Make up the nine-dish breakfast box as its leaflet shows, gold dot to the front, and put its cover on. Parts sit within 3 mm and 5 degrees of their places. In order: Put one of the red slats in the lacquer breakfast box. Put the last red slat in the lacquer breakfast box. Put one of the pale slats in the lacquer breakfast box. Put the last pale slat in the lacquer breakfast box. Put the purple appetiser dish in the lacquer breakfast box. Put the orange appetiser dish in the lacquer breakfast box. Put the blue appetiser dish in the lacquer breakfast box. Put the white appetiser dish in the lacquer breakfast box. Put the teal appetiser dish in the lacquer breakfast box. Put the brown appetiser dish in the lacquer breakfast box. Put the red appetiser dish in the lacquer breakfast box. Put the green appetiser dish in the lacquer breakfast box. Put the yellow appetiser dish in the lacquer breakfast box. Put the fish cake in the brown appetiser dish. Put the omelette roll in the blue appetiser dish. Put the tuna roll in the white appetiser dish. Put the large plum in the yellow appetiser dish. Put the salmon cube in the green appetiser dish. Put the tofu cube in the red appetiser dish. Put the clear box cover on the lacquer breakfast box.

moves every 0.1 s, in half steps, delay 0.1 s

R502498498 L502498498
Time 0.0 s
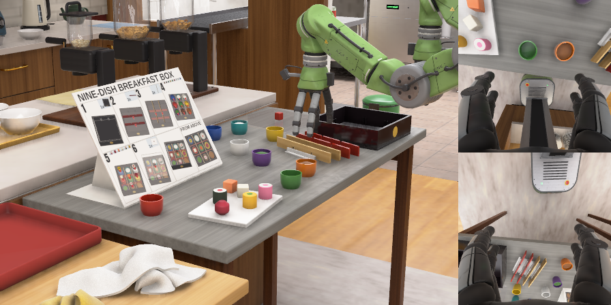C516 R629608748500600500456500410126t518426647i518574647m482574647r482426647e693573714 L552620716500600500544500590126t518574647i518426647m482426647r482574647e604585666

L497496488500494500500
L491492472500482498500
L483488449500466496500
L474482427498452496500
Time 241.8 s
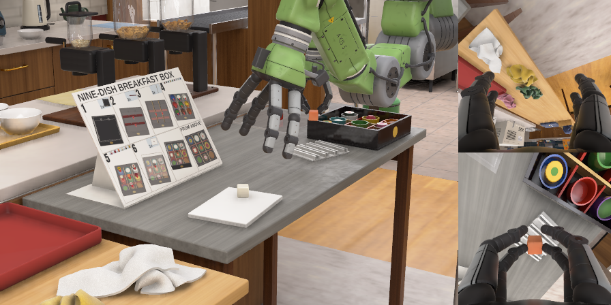C516 R565632813500600499599500484020t518482646i518518647m482520647r482480647e604586749 L510581545466593484543500410126t518574647i518426647m482426647r482574647e566570605

R604500585502534500500r500513496
R602500583502534500500
R602500581502534498500m500487495
R598502577500532498500m500486495r500514496
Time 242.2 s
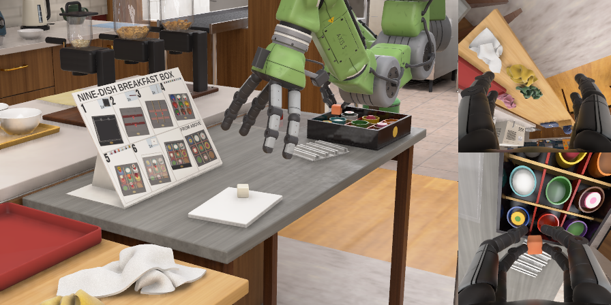C516 R586632831499600500592501460020t518482646i518518647m482520647r482480647e608584759 L510581545466593484543500410126t518574647i518426647m482426647r482574647e566570605

R583508566500528498500e519476549 Le500502500
R565516551502522498500
R537524528m500486495r500515495
R515528511502504500500
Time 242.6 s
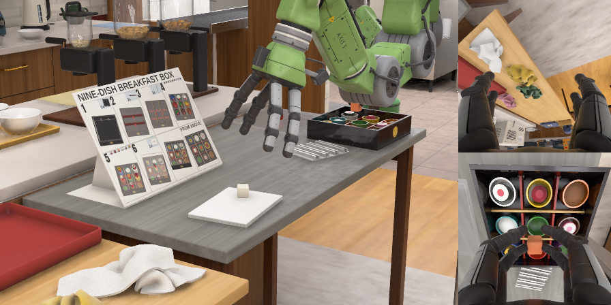C516 R603633845500600499582500443020t518482646i518518647m482519647r482480647e612580769 L510581545466593484543500410126t518574647i518426647m482426647r482574647e565570605

R506518502m500485495
Rr500516495
hold
Rm500485494r500516494
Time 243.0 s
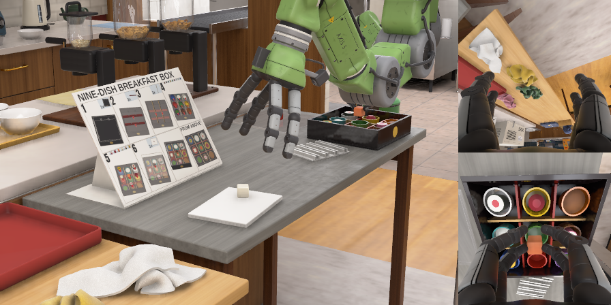C516 R605637846500600500581500441020t518482646i518518647m482519647r482480647e613581770 L510581545466593484543500410126t518574647i518426647m482426647r482574647e565570605

Rm500484494
Rr500516494
R500500496r500517494
hold
Rm500483494
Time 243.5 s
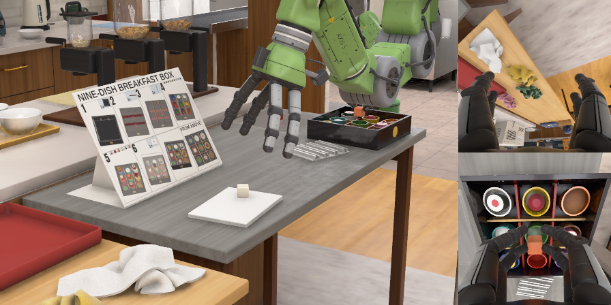C516 R605638846500600500581500441020t518482646i518518647m482519647r482481647e613582770 L510581545466593484543500410126t518574647i518426647m482426647r482574647e566570605

Rr500517493
hold
Rm500483493r500518493
R502504498m500482493
R504516496
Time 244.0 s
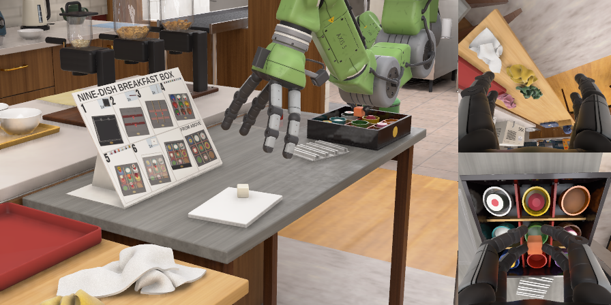C516 R605638846500600500581500441020t518482646i518518647m482519647r482481647e613582770 L510581545466593484543500410126t518574647i518426647m482426647r482574647e566570605

R504528494r500518493
R504534496
R502532498m500481493r500519493
R502524500
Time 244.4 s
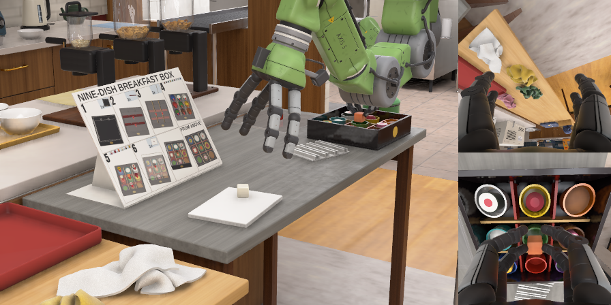C516 R606644845500600500581500441020t518482646i518518647m482519647r482481647e613584769 L510581545466593484543500410126t518574647i518426647m482426647r482574647e565570605

R502514500
Rm500481492
hold
Rm500480492r500520492
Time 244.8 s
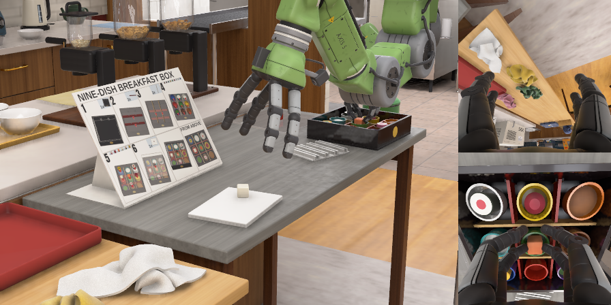C516 R606647845500600500581500441020t518482646i518518647m482519647r482481647e613585769 L510581545466593484543500410126t518574647i518426647m482426647r482574647e565570605

hold
Rt500494500i500506500m500486493r500514493
Rt500488500i500512500m500493495r500507495
Rt500486500i500514500m500498495r500502495
Rm500500497r500499497
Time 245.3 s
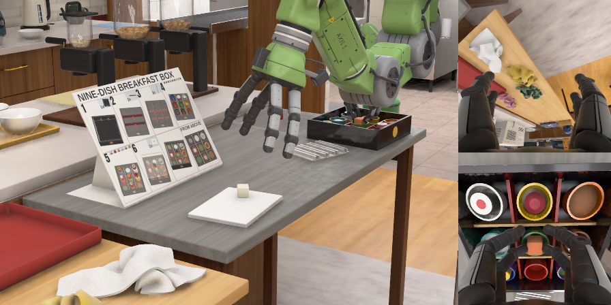C516 R606647845500600500581500441035t518474646i518525647m482520645r482480645e613585769 L510581545466593484543500410126t518574647i518426647m482426647r482574647e566570605

Rm500502498r500497498
Rt500499500m500504500r500496500
Rm500506501r500494501
Rm500509503r500492503
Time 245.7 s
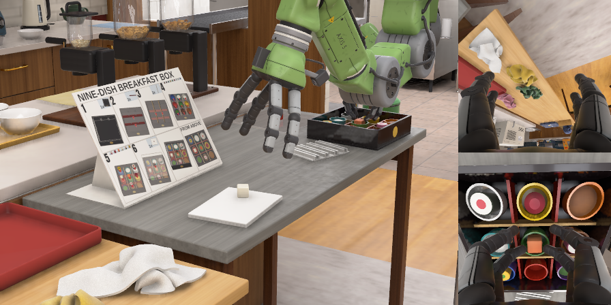C516 R606647845500600500581500441049t518467646i518532647m482523643r482477643e613585769 L510581545466593484543500410126t518574647i518426647m482426647r482574647e566570605

Rm500508503r500492503
Rm500506502
Rr500497501
hold
hold
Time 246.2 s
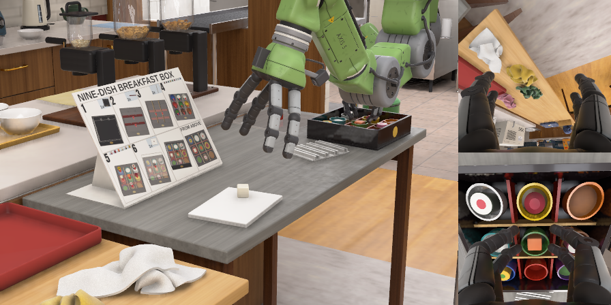C516 R606647845500600500581500441049t518468646i518533647m482532646r482468646e613585769 L510581545466593484543500410126t518574647i518426647m482426647r482574647e566570605

Rt500505500i500494500m500495500r500505500
R502500500t500511500i500489500m500489500r500511500
Rt500501500i500498500m500498500r500502500
R502500500500502500500t500503499i500494499m500495499r500506499
Rt500503500i500497500m500498500r500503500
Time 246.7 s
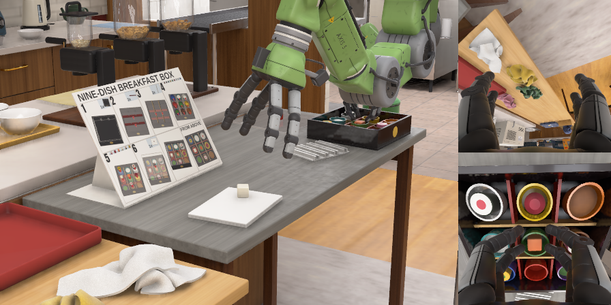C516 R606647846500600500581500441038t518472646i518527647m482526646r482474646e613585769 L510581545466593484543500410126t518574647i518426647m482426647r482574647e566570605

Rt500505500i500495500m500496500
Ri500496501m500497501r500504501
Ri500498500m500499500r500501500
Rr500501500
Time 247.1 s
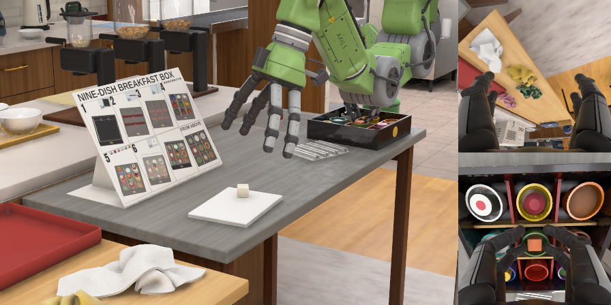C516 R606647846500600500580500441029t518477646i518522647m482522646r482478647e613585769 L510581545466593484543500410126t518574647i518426647m482426647r482574647e566570605

R502500496t500501500i500497499m500498500r500503499
Rt500503499i500494498m500495499r500506498
Rt500499500i500499500m500501500r500501500
R502498500t500503499i500496499m500496499r500504499
Rt500499501i500503501m500501501r500497501
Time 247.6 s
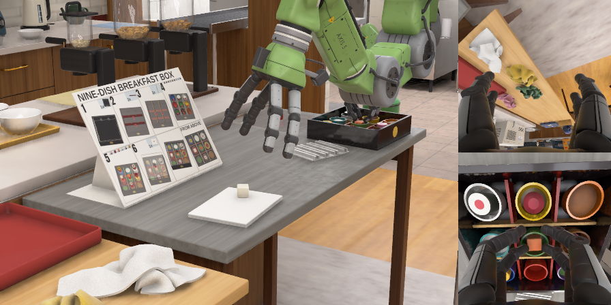C516 R606647845500600500580500441023t518479646i518518646m482520646r482482646e613585769 L510581545466593484543500410126t518574647i518426647m482426647r482574647e566570605

Rt500501500i500499500m500498500r500501500
Rt500501501i500499501m500499501r500501501
Rt500504500m500496500
Rt500504500
Ri500496499m500496499r500504499
Rt500503499i500494498m500495498r500506498
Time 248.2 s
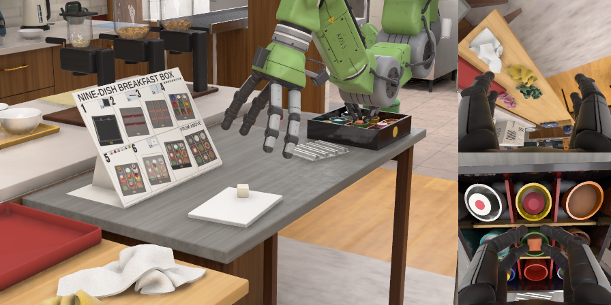C516 R606647845500600500580500441019t518482646i518517647m482517646r482483647e613585769 L510581545466593484543500410126t518574647i518426647m482426647r482574647e566570605

hold
Ri500496499m500496499r500505499
hold
Rt500499501i500505502m500501501r500499501
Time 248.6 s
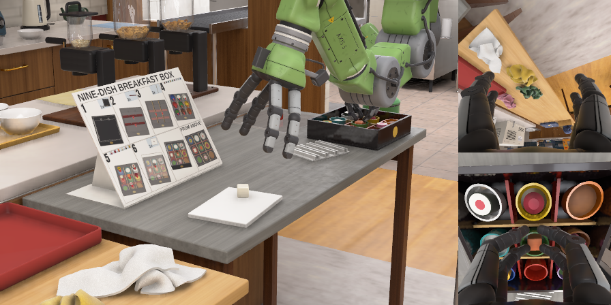C516 R606647845500600500580500441011t518485645i518511645m482516646r482485646e613585769 L510581545466593484543500410126t518574647i518426647m482426647r482574647e566570605

hold
hold
Rt500496500i500506500m500505500r500495500
Rm500505500r500494500
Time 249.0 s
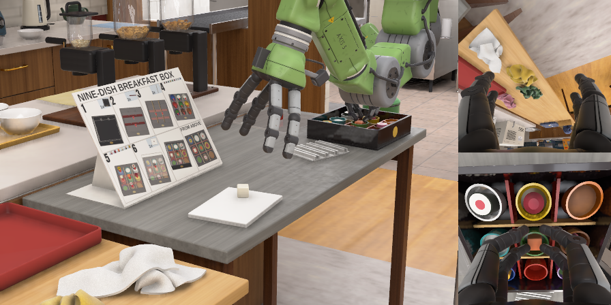C516 R606647845500600500580500441018t518483646i518516647m482517647r482484646e613585769 L510581545466593484543500410126t518574647i518426647m482426647r482574647e566570605

Rt500497500m500504500r500493500
Rm500501500
hold
Rr500498501
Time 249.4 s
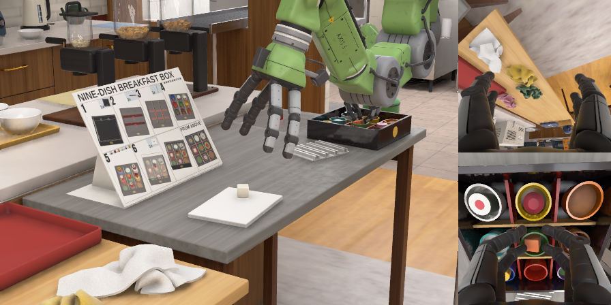C516 R606647845500600500580500441024t518480646i518520646m482520647r482478646e613585769 L510581545466593484543500410126t518574647i518426647m482426647r482574647e566570605

Rr500499501
Rr500500501
hold
Rr500502500
R502494498
R500482496r500502500
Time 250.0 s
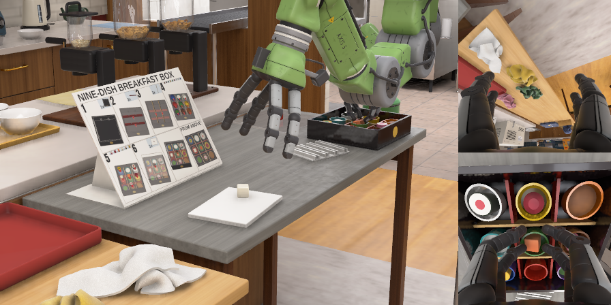C516 R606646845500600500580500441024t518480646i518520646m482520647r482479647e613585769 L510581545466593484543500410126t518574647i518426647m482426647r482574647e566570605

R496478494
R491484487
R491494486
R494496492
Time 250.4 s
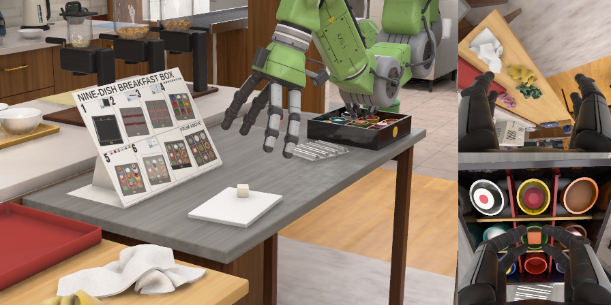C516 R604643843500600500581500441024t518480646i518520646m482520647r482480647e613585767 L510581545466593484543500410126t518574647i518426647m482426647r482574647e566570605

hold
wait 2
Rt500509500i500493500m500510500r500491499
hold
Rt500507500i500493500m500510500r500491500
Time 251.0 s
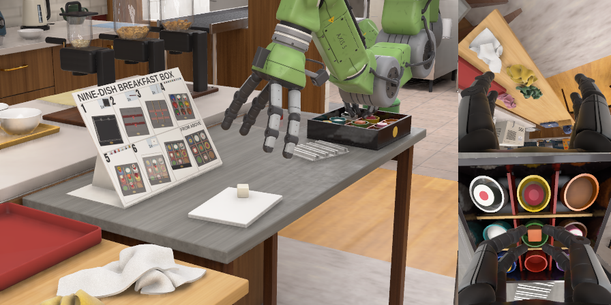C516 R604643843500600500580500441022t518482646i518519646m482521647r482479647e613585767 L510581545466593484543500410126t518574647i518426647m482426647r482574647e565570605

Ri500495500m500508500r500491500
hold
hold
hold
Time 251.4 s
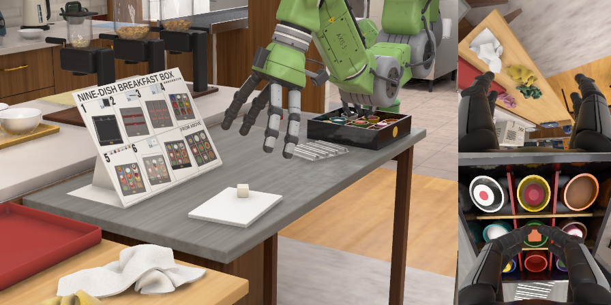C516 R604643843500600500580500441007t518489646i518512646m482533647r482467647e613585767 L510581545466593484543500410126t518574647i518426647m482426647r482574647e565570605

hold
hold
R502506500
R500514500
R500516498
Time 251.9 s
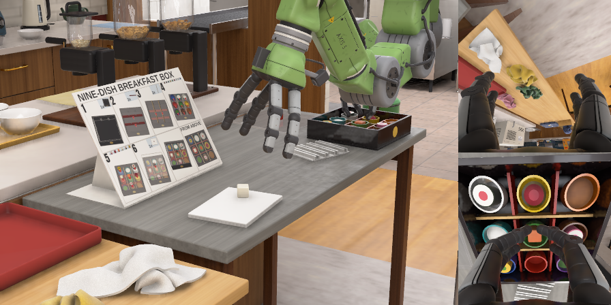C516 R604644843500600500580500441007t518488646i518511646m482534647r482466646e613585767 L510581545466593484543500410126t518574647i518426647m482426647r482574647e566570605

R502512500
R502508500
hold
hold
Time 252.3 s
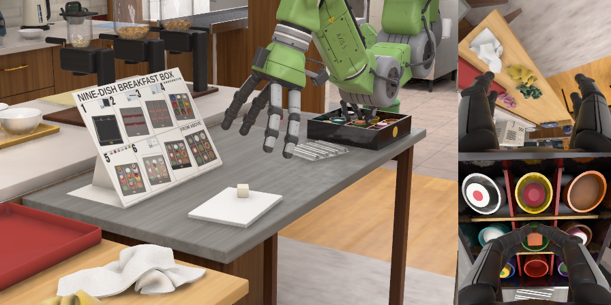C516 R604647843500600500580500441007t518488646i518511646m482534647r482466646e613586767 L510581545466593484543500410126t518574647i518426647m482426647r482574647e565570605

hold
R500498496
R498498494
R498498494
R498500494
